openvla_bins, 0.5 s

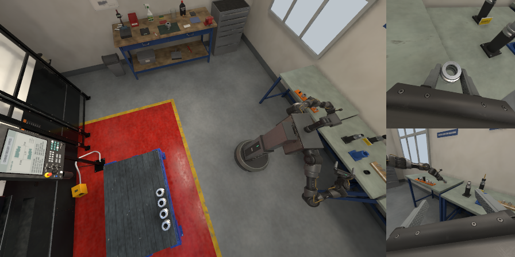R 1472 364 1249, 57 -73 38, 79 37 -48, 110. L 1846 -143 1690, 76 43 49, -25 89 -38, 45. Base. Camera 2422, -1 -40 -92

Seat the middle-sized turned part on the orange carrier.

128 128 128 128 128 128 255 95 56 115 128 123 113 81 128 128 128
